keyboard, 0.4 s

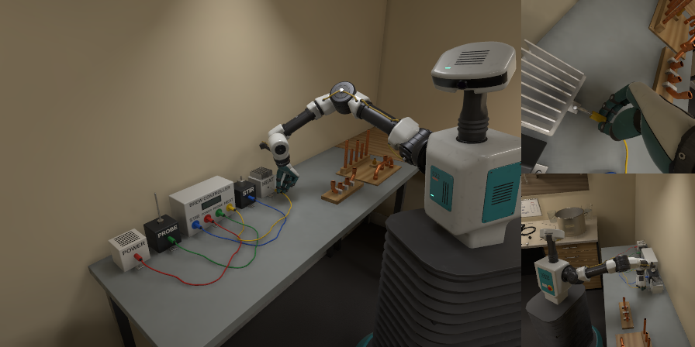R 64 615 1219, -27 95 -18, 70 32 64, 7, tips 15 31 125, 25 55 126, 7 53 126, -10 43 56, -22 42 51. Base. Camera 661, -2 40 92, 100 4 0

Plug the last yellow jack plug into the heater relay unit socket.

> a12 w10 x7
